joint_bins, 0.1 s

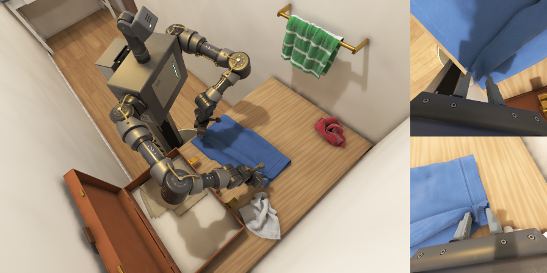R joints 87 34 -119 85 -22 -6 -101, 669 -197 819, 45 40 -80, 82 -54 19, 33. L joints 87 -10 -110 114 -63 -4 47, 277 -58 823, -18 -10 -98, 28 -96 5, 34. Torso joints 715. Base. Camera 677 -584 1927, -29 40 -87, 92 37 -14

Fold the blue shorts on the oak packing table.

131 130 128 131 125 129 127 87 132 127 131 130 125 131 134 85 128 128 128 128
